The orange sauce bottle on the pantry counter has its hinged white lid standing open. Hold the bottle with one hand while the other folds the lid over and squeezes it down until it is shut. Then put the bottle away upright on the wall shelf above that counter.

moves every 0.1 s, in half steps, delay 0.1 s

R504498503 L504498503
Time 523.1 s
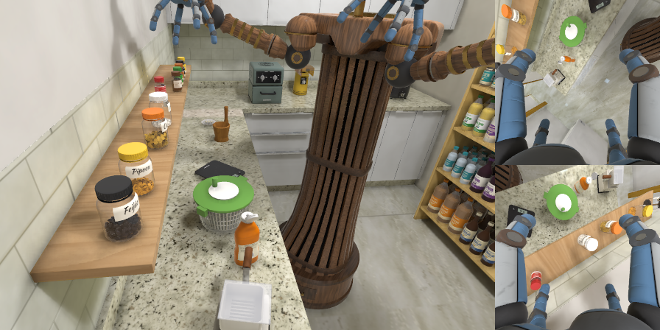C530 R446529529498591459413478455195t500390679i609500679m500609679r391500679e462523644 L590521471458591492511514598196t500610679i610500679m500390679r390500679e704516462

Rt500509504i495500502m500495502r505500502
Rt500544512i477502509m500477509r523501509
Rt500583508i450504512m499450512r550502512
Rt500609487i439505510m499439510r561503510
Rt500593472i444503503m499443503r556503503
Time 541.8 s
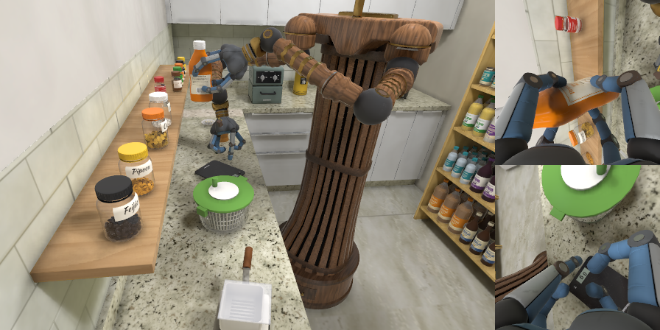C530 R485659542519586454439548564015t500500679i534500632m500534633r466500632e466579678 L460568527414550505539561569073t500547678i542501678m498455678r458500678e597569462

L484496502t498481493
L469496504500500500500t498481493
L453498504500500498500t498481493
L441498506500500498500t498481493m509526490
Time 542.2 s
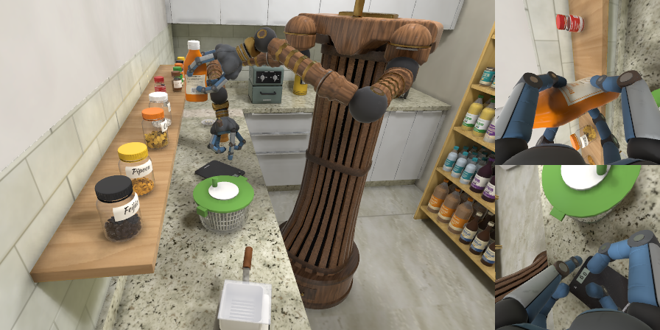C530 R485659542519586454439548564015t500500679i534500632m500534633r466500632e466579678 L452568528414551505540560569073t500547678i542501678m498455678r458500678e592567466

L437500506500500498500t498481493
L437502506t498481493
L437502506500498500500t498481493
L437504504500498500500t498481493e449498550
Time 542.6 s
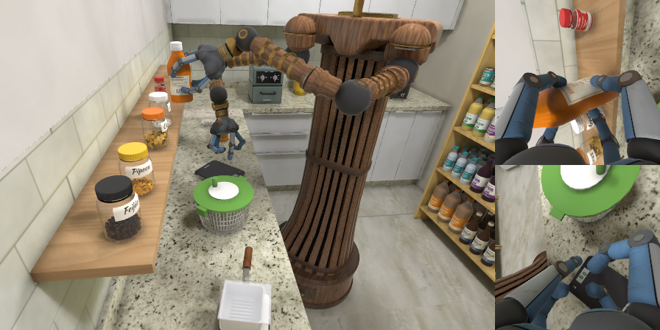C530 R484659542519586454439548564015t500500679i534500632m500534633r466500632e466579678 L436570529415553505541559569073t500547678i542501678m498454678r458500678e582564475

Re497498492 L439508504t498481493
L443518504t498481493
L453520504t498481493i474492489
L467528502t498481493m509526489
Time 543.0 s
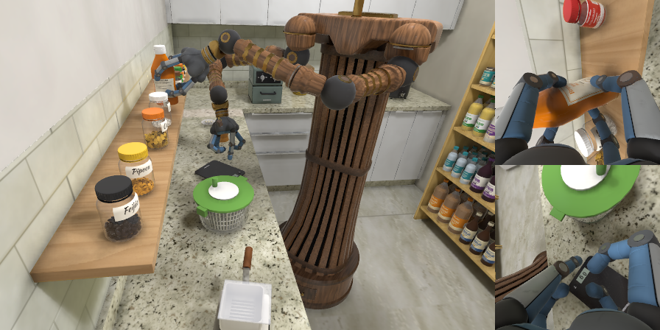C530 R485659542519586454439548564015t500500679i534500632m500534633r466500632e466578678 L423575530416554505541559570073t500547678i542501678m498454678r458500678e574565483

L480524501t498481493
L492522501t498481493r528506487
L502516502t498481493
L506510501t498481493
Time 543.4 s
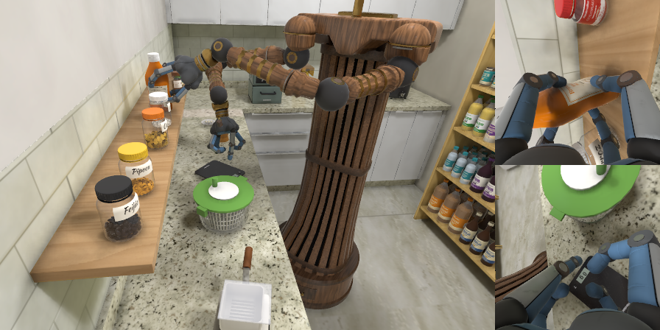C530 R485659542519586454439548564015t500500679i534500632m500534633r466500632e466578678 L419581530415553504541559570073t500547678i542501678m498454678r459500678e573567486

L506508501500500500500t498481493
L504510499t498481493
L502510498t498481493
Lt498481493i473492488
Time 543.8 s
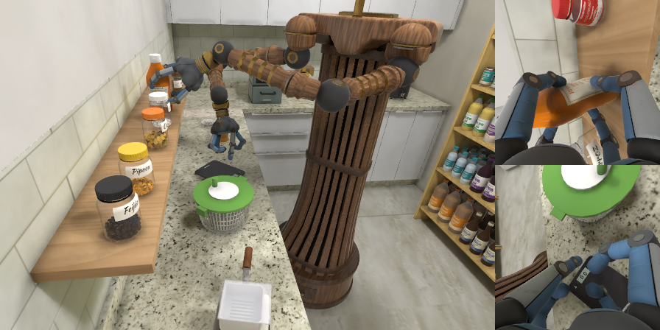C530 R485659543519586454439548564015t500500679i534500632m500534633r466500632e466578678 L420581530415552505540560569073t500546678i543501678m500454678r459499678e573568485

Lt498482493r527508487
Lt498482493
Lt498482493
Lt499489496i483496494m504517494r517504493
L502504498t500498499i497499499m501503499r503501499
L502500498t500501500i501500500m500499500r499500500
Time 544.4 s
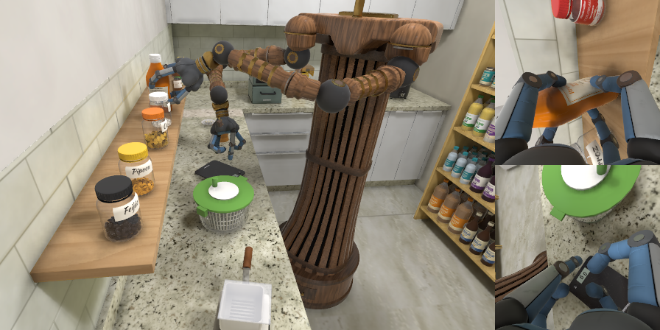C530 R485659543519586454439548564015t500500679i534500632m500534633r466500632e466578677 L419581530415552505540560569074t500547678i544501678m500453678r459499678e573568485

L502498500t500502500i501500500m500499500r499500500
Lt500502500i501499500m500499500r498501500
Lt500502500i502499500m500498500r498501500
Lt500508500i510499500m501492500r489501500
